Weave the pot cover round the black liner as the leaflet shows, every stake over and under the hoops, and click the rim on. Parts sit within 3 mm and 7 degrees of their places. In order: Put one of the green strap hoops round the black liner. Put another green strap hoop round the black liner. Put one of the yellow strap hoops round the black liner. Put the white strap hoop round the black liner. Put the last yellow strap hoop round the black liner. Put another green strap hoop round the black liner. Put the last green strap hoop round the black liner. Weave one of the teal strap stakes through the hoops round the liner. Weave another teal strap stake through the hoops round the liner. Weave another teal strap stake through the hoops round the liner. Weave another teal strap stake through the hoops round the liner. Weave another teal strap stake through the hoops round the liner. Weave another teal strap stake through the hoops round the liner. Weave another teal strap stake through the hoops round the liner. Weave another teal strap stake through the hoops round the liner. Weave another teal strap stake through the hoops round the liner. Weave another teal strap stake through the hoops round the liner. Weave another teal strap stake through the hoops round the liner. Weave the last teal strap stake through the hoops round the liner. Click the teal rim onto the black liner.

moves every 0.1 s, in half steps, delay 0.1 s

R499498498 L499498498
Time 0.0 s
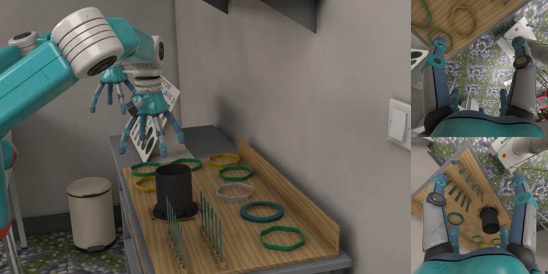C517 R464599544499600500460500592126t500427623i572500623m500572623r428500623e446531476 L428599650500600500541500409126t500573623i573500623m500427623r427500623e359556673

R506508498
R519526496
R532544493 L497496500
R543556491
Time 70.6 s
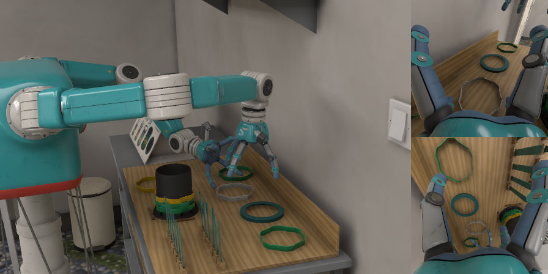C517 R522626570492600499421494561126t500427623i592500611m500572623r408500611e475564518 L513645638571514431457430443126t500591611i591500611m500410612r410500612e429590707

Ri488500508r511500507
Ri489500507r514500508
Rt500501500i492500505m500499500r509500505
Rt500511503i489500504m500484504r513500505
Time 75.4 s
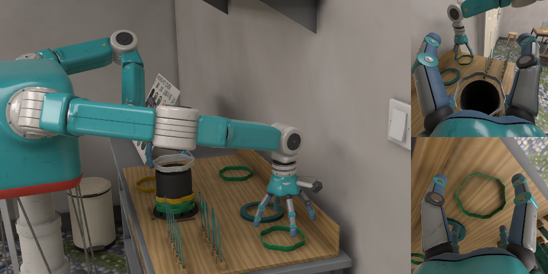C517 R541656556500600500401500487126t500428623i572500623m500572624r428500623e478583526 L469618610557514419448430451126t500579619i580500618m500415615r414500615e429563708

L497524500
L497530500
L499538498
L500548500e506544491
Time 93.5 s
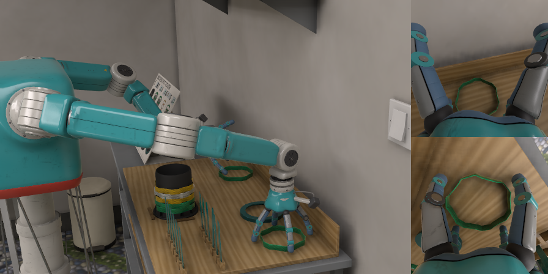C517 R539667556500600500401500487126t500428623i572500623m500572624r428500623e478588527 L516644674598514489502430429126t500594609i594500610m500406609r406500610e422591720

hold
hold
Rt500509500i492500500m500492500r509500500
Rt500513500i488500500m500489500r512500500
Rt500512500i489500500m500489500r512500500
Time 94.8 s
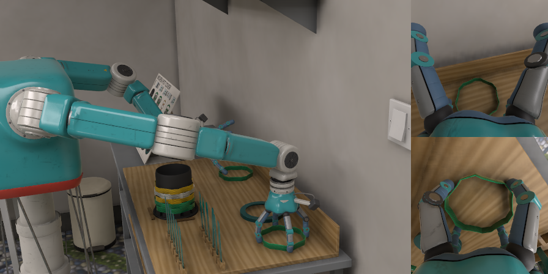C517 R539668556500600500401500487105t500440624i563500623m500558623r438500623e478589527 L516644674598514489502430429126t500594609i594500610m500406609r406500610e422591720

hold
hold
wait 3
R498486501
R497466502
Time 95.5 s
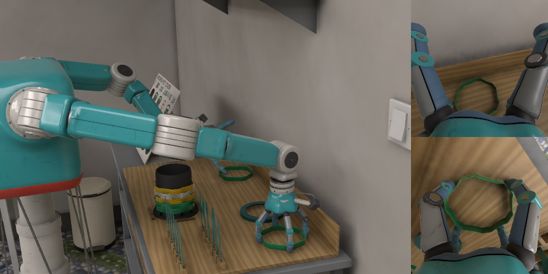C517 R539667556500600500401500487105t500440624i563500623m500558623r438500623e478589527 L516644674598514489502430429126t500594609i594500610m500406609r406500610e422591720

R484448512500496500500
R464444532500492500500
R448444551500488500500
R440444557500486500500
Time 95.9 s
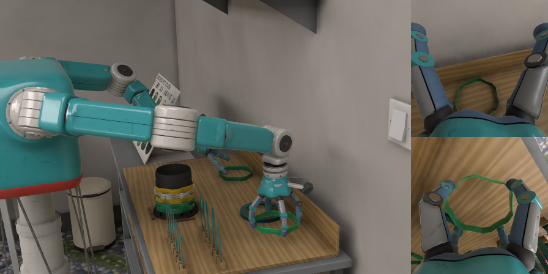C517 R534657561500600500402500483105t500440624i563500623m500558623r438500623e477582523 L516644674598514489502430429126t500594609i594500610m500406609r406500610e422591720

R438444561500486500500
R436444562500486500500
R436444562501484502500
R438446561501484502500
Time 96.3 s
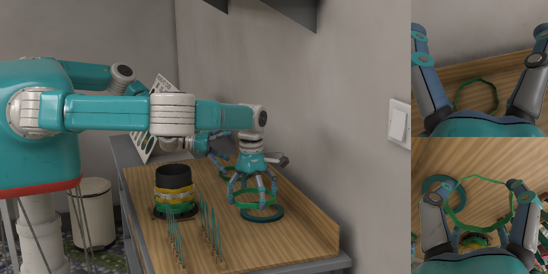C517 R520644577500600500405500470105t500440624i563500623m500558623r438500623e477573520 L516644674598514489502430429126t500594609i594500610m500406609r406500610e422591720

R435446560500486500500
R435446560500486500500
R435448560498486501500
R434452559498486501500
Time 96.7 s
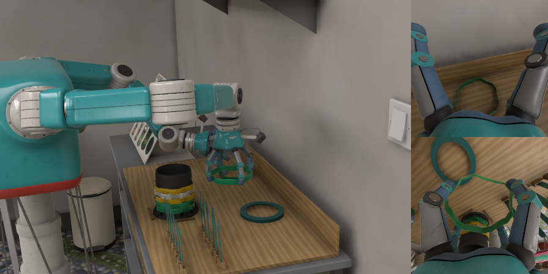C517 R508634589501600500408500461105t500440624i563500623m500558623r438500623e477568523 L516644674598514489502430429126t500594609i594500610m500406609r406500610e422591720

R429462555501486502500
R423474547501486502500
R416488542500486500500
R413498537500488500500
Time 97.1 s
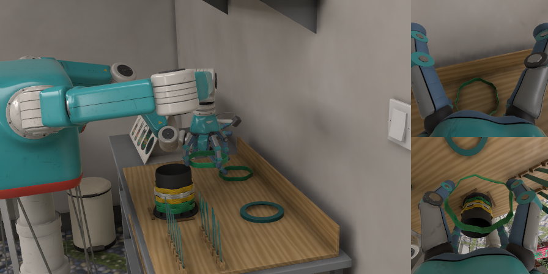C517 R492627601500600500413500452105t500440624i563500623m500558623r438500623e478564529 L516644674598514489502430429126t500594609i594500610m500406609r406500610e422591720

R411506534500490500500
R414510528500490500500
R429514522500492500500
R455518513501494502500
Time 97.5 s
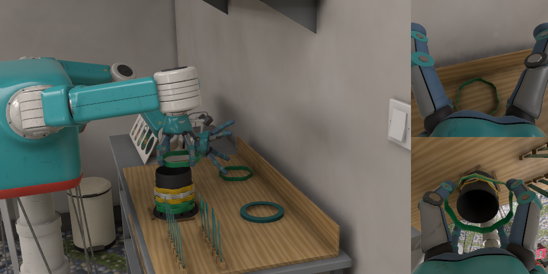C517 R473629608500600500417500445105t500440624i563500623m500558623r438500623e480565536 L516644674598514489502430429126t500594609i594500610m500406609r406500610e422591720

R479514505
R493506500
hold
hold
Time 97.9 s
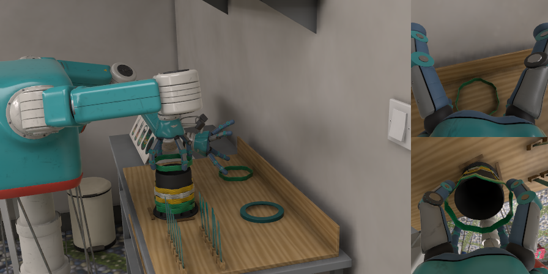C517 R469632609500600500418500443105t500440624i563500623m500558623r438500623e480566539 L516644674598514489502430429126t500594609i594500610m500406609r406500610e422591720

hold
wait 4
R502510499502500499500
R503524500503502498500
R500528500e501510502
